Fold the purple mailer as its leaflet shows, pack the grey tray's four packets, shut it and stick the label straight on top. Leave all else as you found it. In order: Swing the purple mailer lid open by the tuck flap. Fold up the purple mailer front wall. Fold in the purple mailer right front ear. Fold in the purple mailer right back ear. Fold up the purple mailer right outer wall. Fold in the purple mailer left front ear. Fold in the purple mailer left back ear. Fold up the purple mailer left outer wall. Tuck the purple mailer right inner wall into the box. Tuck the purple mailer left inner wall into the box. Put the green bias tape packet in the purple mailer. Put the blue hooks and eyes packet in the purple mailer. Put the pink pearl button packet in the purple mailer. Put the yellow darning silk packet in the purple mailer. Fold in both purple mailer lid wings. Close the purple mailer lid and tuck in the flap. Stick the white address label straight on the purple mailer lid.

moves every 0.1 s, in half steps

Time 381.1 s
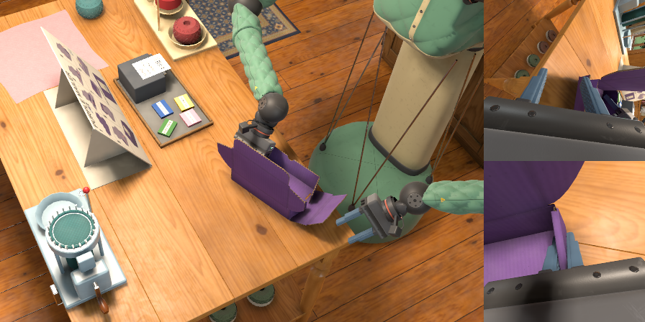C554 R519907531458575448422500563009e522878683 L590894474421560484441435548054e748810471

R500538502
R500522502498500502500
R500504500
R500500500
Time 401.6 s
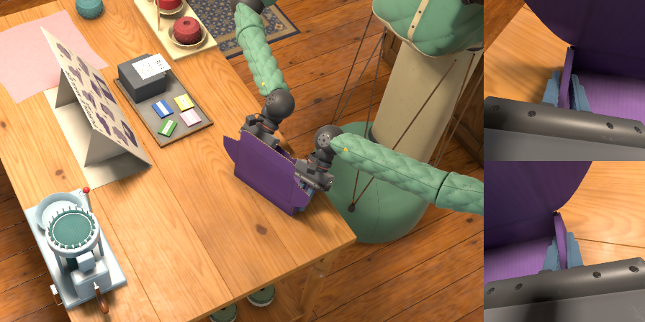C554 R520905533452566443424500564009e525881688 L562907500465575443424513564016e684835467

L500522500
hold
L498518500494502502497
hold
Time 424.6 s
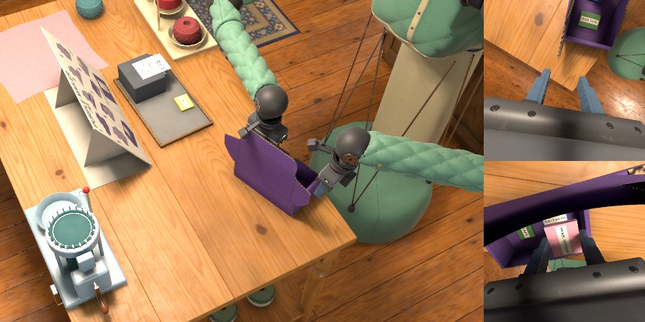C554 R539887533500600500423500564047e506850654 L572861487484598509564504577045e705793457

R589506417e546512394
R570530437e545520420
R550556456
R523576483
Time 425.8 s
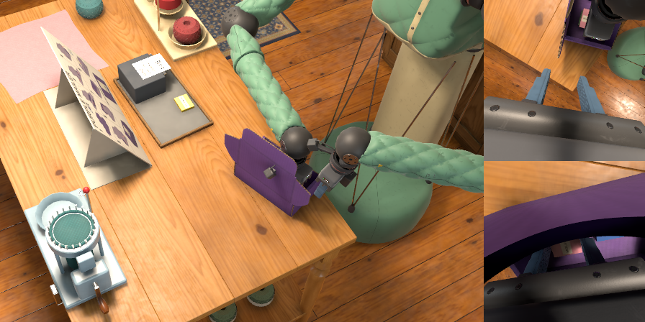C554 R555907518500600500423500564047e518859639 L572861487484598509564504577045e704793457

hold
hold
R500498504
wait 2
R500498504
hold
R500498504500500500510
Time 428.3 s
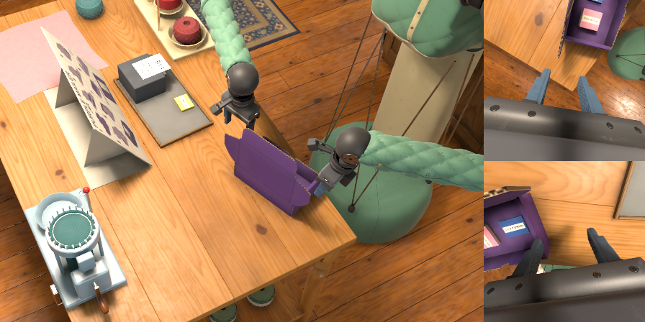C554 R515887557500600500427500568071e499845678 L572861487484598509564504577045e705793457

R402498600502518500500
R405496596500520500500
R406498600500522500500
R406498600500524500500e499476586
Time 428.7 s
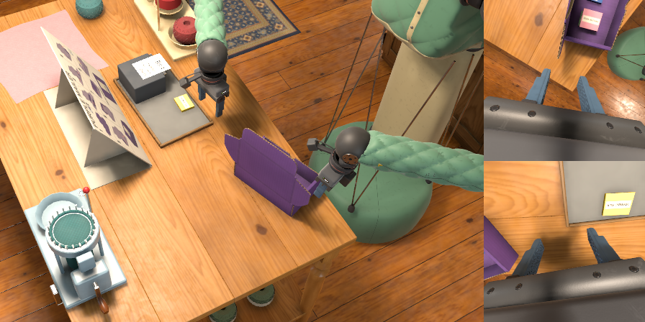C554 R494887577500600500438500578071e497841701 L572861488484598509564504577045e705793457

R408500597500524500500e501474578
R409504595500522500500e505480572
R425530581500518500500e508494556
R452566550500512502500e513514526
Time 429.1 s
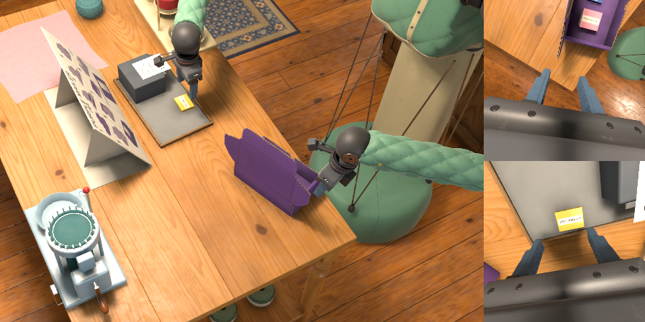C554 R477891595500600500450500587071e498837719 L572861488484598509564504577045e705793457

R479572523e512524500
R496540508
hold
R504496500
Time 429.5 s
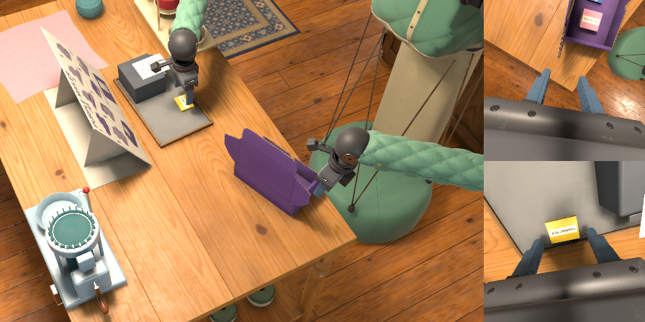C554 R475899596500600500451500587071e500839721 L572861488484598509564504577045e705793457

hold
hold
hold
R502498498
hold
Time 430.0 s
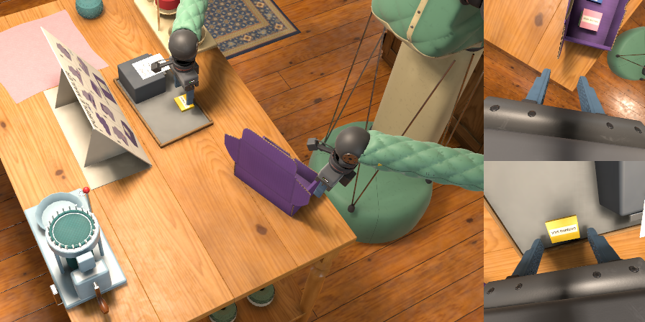C554 R475899596500600500451500587071e500839721 L572861488484598509564504577045e705793457

hold
hold
R502522502
R502548502
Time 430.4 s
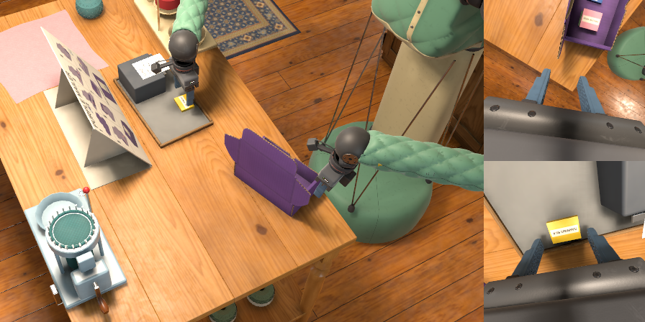C554 R475901596499600500451500587071e500840720 L572861488484598509564504577045e705793457

R502548502
R500532502
hold
hold
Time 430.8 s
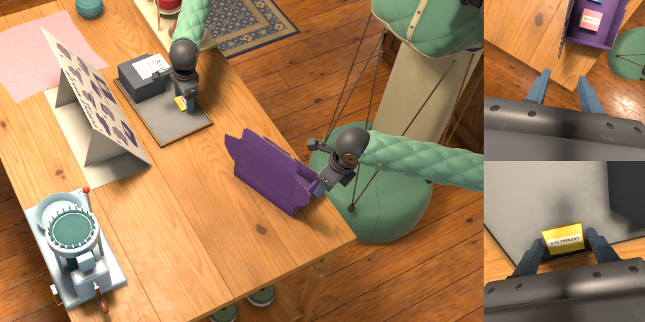C554 R475909596500600500451500587071e502843720 L572861488484598509564504577045e705793457

R502496502
R502498502500502500475
hold
R500498502500500500500
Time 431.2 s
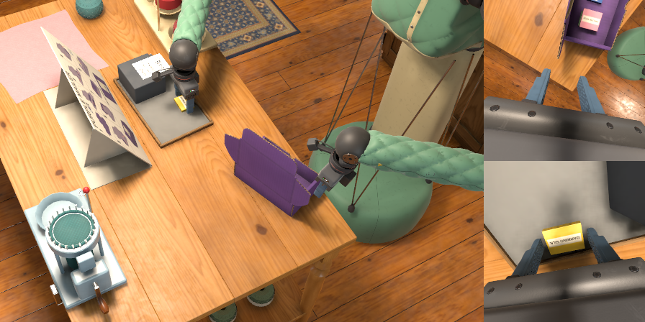C554 R475908596500600500452500587063e502843720 L572861488484598509564504577045e705793457

hold
hold
hold
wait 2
R502460502
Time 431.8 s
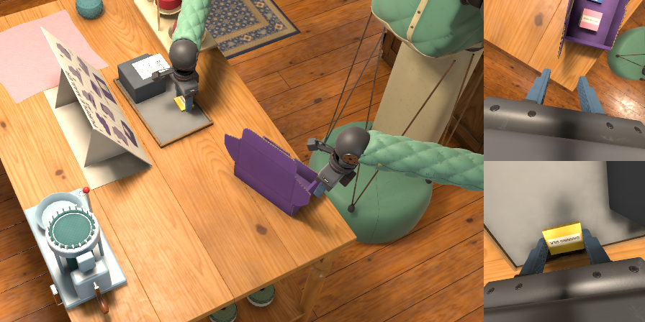C554 R475908596500600500451500587055e502843720 L572861488484598509564504577045e705793457

R504424500
R510400492500498500500e479468481
R523402477500494500500
R550428450500488500500
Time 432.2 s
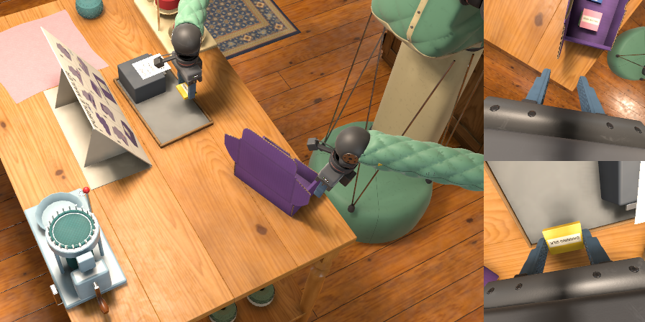C554 R479889592499600500449500586055e498837719 L572861488484598509564504577045e705793457

R575464425500482498500
R589488413500478498500
R591496411500478500500e496524400
R593500409500478500500e498522396
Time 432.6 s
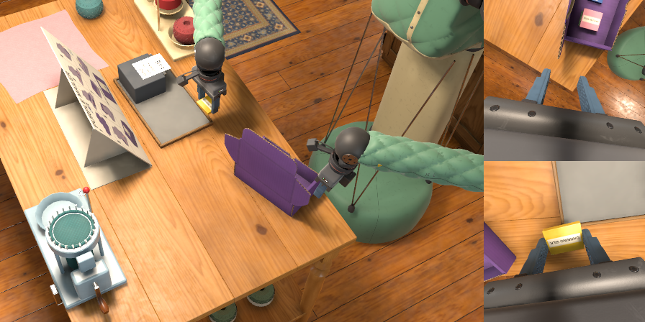C554 R497887574500600500436500577055e497841703 L572861487484598509564504577045e705793457

R593496409500478500500
R593496411500480500500
R591498413498482500500
R593498411498486500500
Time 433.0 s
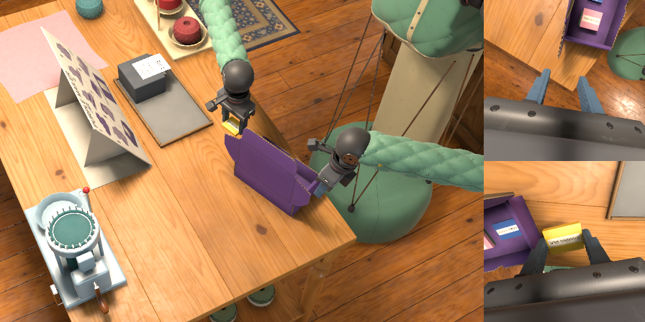C554 R517887554500600500426500567055e499845681 L572861487484598509564504577045e705793457

R589498411500490500500e522516387
R591500409500494500500e526514385
R585506417e532516395
R568532435e535526419
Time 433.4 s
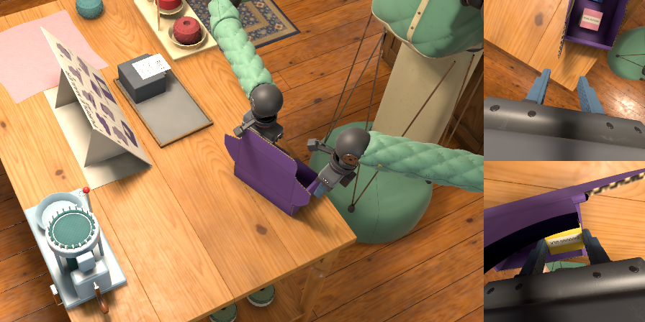C554 R535888535500600501423499564055e504848659 L572861487484598509564504577045e705793457

R546556456e532530447
R523576481
R506578496
R500560504
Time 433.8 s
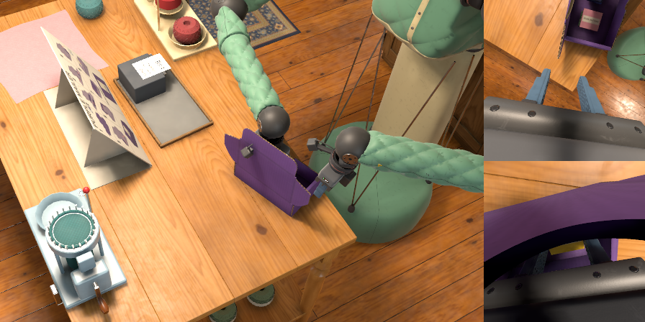C554 R539904531500600501424500564055e509855654 L572861488484598509564504577045e704793457

R500534504
R500514502
hold
hold
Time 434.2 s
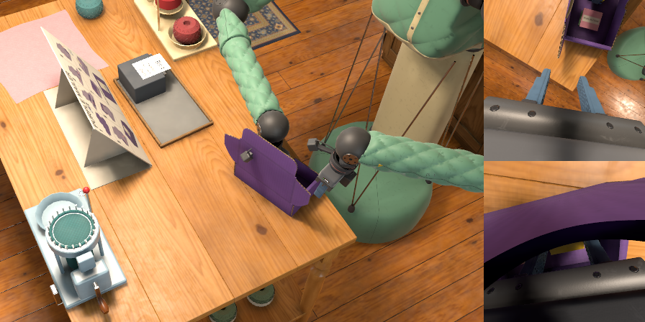C554 R539907531500600500423500564055e511857654 L572861487484598509564504577045e705793457

hold
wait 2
R500496504
R500496506
hold
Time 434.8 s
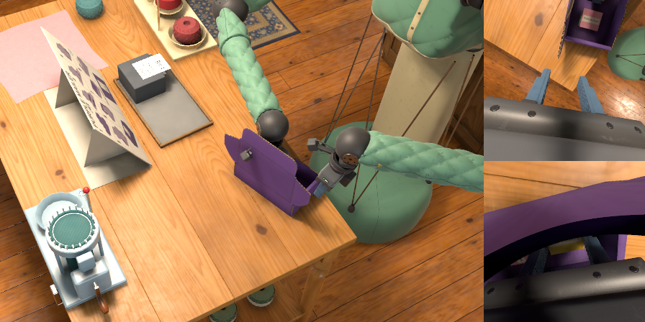C554 R539907532500600500423500564055e510857655 L572861488484598509564504577045e704793457

hold
hold
R500496502500500500510 L498498504500500498500
R500490502500500500508 L494500504
R500452502 L490502504
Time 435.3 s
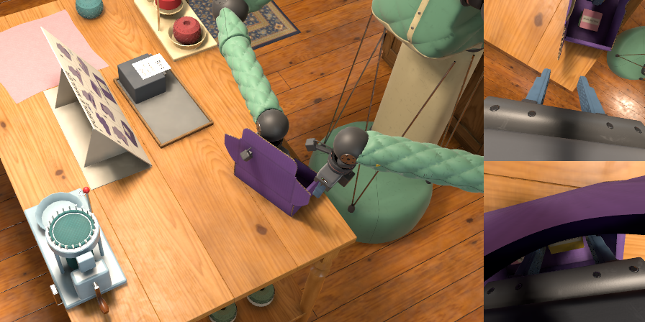C554 R539906532500600501424499564065e510857655 L571862488485598509564503577045e703793457

R500410504500498500496 L490502504502500500500
R494388510498488500500e474452489 L492500506
R489394520498476498494e468446501 L494498506
R477404535496456496500 L492500506
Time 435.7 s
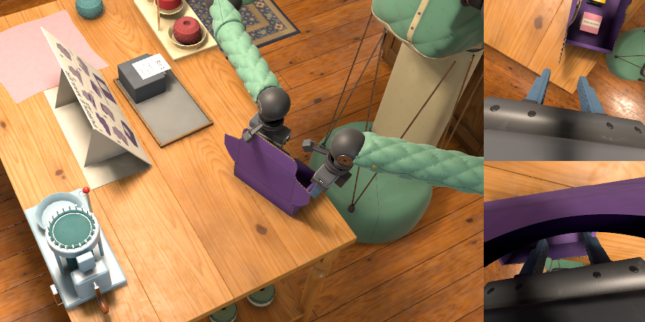C554 R538887533500600499418500557055e505848655 L570863488485598510564502577045e701794457

R468420549494438496495 L490500506500500498500
R462430555494430496500 L490500506
R462434553494428496496 L490500504
R460440544494428496500 L492500502502500500500
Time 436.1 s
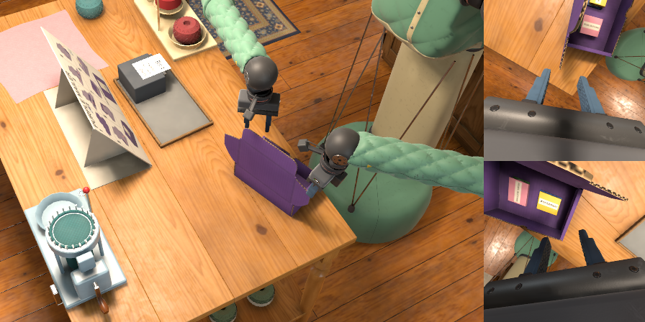C554 R529870545504600495400504506046e497837667 L567863489486598510564501577045e699794457

R457448526492428498500 L494500504
R452458504492428498500 L494500504
R447466484490428498500 L492502504
R441476466488428498500 L490502504500500498500
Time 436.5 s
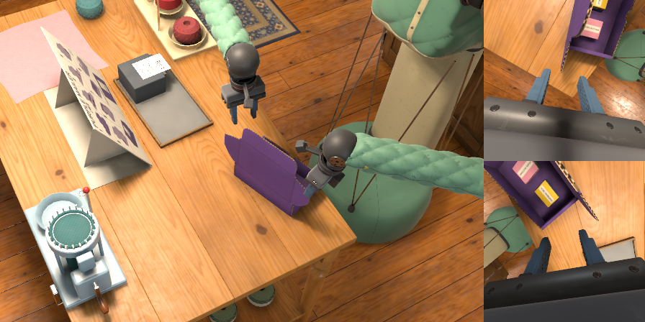C554 R519862544509599492411504454046e493829671 L566864489486598511564501577045e697795457

R440484456488430498500 L492502506
R454504460490442498500e501488466 L492500506
R469522469492456500500 L494500504502500500500
R485518483494476500500 L496498504
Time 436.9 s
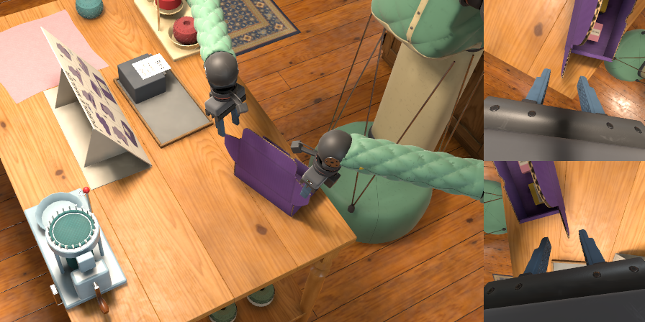C554 R510865535514599490435501424046e492826667 L564865489487598512564499577045e695796457

hold
hold
hold
hold
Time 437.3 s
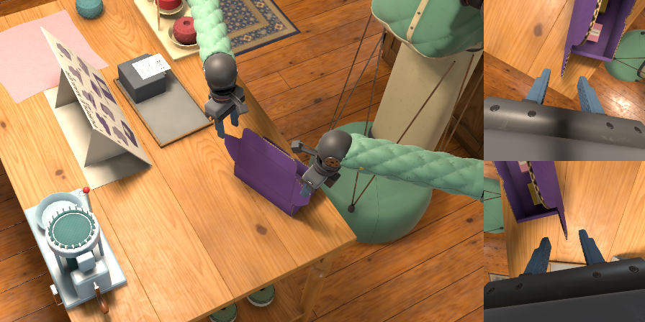C554 R510865535514598489436501423046e493827666 L564865489487598512564499577045e695796457

hold
hold
R502498502
R502498502
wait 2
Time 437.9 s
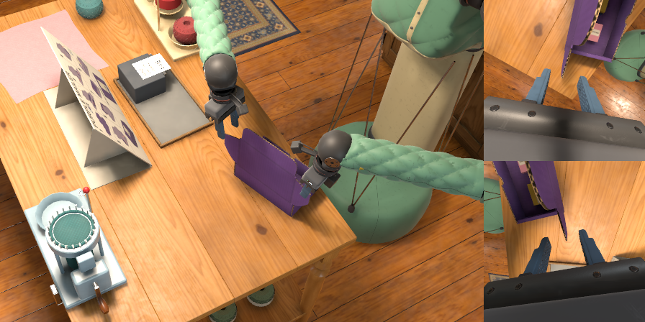C554 R510865535514598489436501423046e493827666 L564865489487598512564499577045e695796457

R502514502 L498512506
R504530500 L496530508
R506540500 L494540508
R506534500 L492534508498500500500
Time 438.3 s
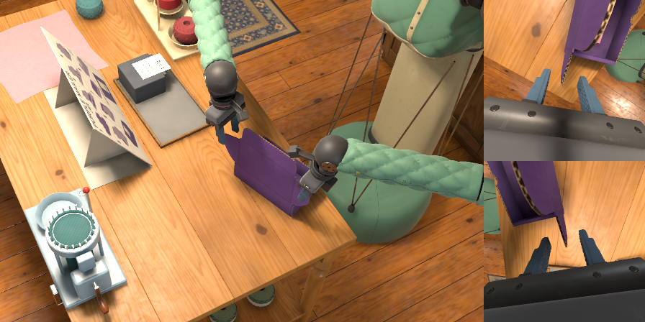C554 R510872534514598490436501423046e494829666 L563872490487598512564499577045e693798457

R504522502 L496520508
R502504502498500502500
hold
R502496504500500500460 L502494502500500500460
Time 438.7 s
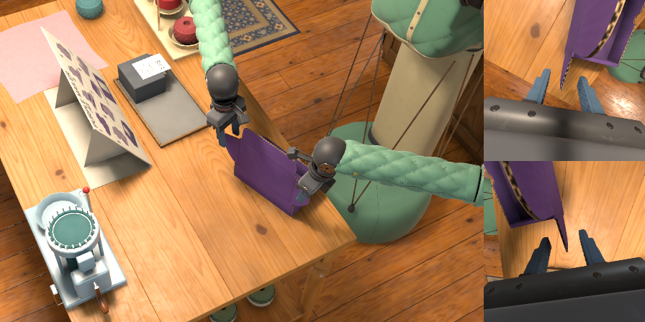C554 R511874534513599489436500423046e494831666 L563874491487598511564500577045e692800457

R500498502500500500460 L500496502500500500460
R500498502500500500460 L500498502500500500460
R500496502500500500464 L500498504500500500468e484500501
hold
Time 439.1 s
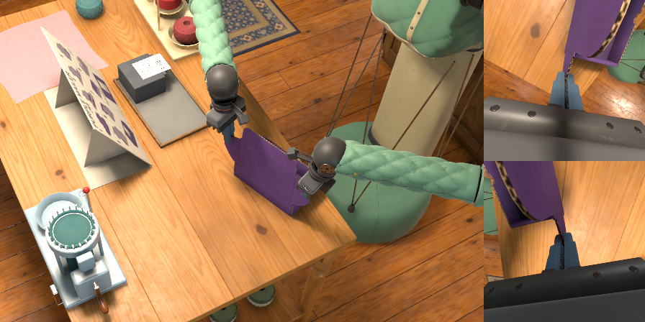C554 R511874534513599489436500423002e494831666 L563874491487598512564499577002e692799457

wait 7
L500496504
hold
hold
R508498510496524502500 L506496512496476504500
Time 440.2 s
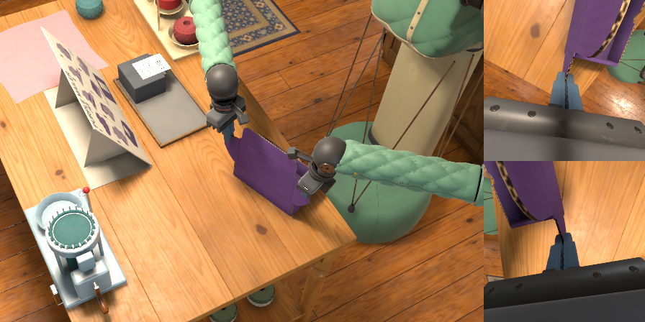C554 R511874534513599489436500423002e494831666 L563874491487598512564499577002e692799457

R517498517494550504500 L511496522494450506500
R523498521492560504500 L513496528494440508500
R525500519490560502500 L513498528496438508500e498508502
R525502515490560502500 L509500528496440508500
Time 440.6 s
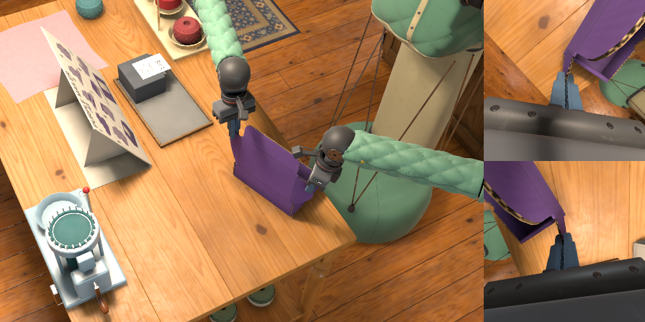C554 R515874538504598480411494454002e495835673 L565873495479598501529505595002e696800457

R525502513490560502500 L505502526498440508500
R524504509490562500500 L503502528498440510500
R524504507488560500500e514532499 L503502528498440510500
R526504505488560500500e514530495 L499502528498440512500
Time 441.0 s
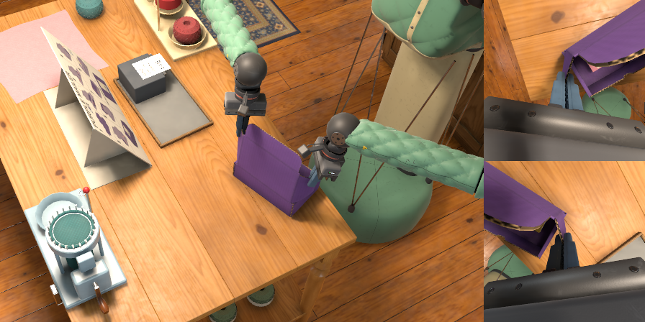C554 R519874539493596474400492498002e497841676 L566874500475596489485508599002e695803458

R526504505488560498500 L497502526500440512500
R526504503488560498500 L495502526500440512500e464528505
R524504499486560499500 L495502526501440514500e462524505
R522504497484560497500 L493502524501440514500
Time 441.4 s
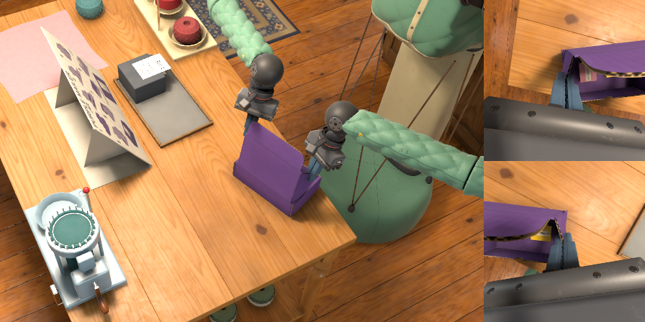C554 R524875540481594471409495541002e501848675 L566875505474594477444505583002e690808459

R522506497484558497500 L491504522501442516500
R522510501480550501500 L493508522497448520500
R522514507474540509500 L499512524489460524500
R521524515463524521500 L511522526475478531500
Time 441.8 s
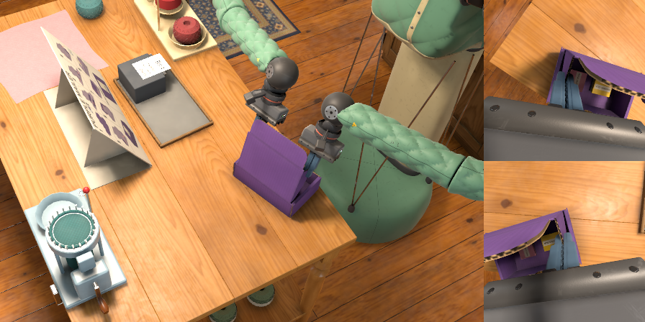C554 R529877539469589466430503571002e507858674 L564877509472589464418497557002e684815461

R521534523455508534500 L519532527461492537500e498548512
R519540527454500542500 L521538527453500540500e497554516
R515542525454498542500 L519540523451502538500e493558518
R511546520456496542500 L515544517451504536500e491562522
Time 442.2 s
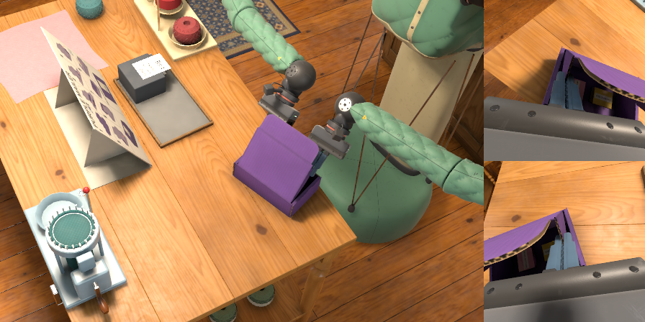C554 R533885544448563442430508571002e513868690 L568885514452563439418491556002e684826464

R509548516458496542500 L513544514453504534500e489562524
R506532512473498527500 L508528508469502523500e489540516
R504510506488500510500 Le492514506
hold
